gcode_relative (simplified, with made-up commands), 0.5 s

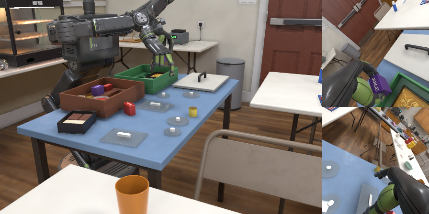R 609 -122 141, 0 -1 -100, 100 -7 0, 96, tips 15 -9 124, 23 102 126, 6 104 126, -10 40 66, -21 39 59. L 377 210 156, 1 1 -100, -21 -98 -1, 43, tips 16 -17 124, 24 -75 125, 5 -74 125, -10 -42 56, -22 -42 51. Base. Camera 1354 -1078 417, -58 74 -34, 79 62 -1

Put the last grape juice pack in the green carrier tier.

T1 G91 G1 X81.8 Y-95.6 Z-46.3 A-0.1 B0.7 C-6.3 S96.0
T2 G91 G1 X-8.5 Y-16.2 Z-5.0 A-0.1 B-0.4 C0.1 S28.0
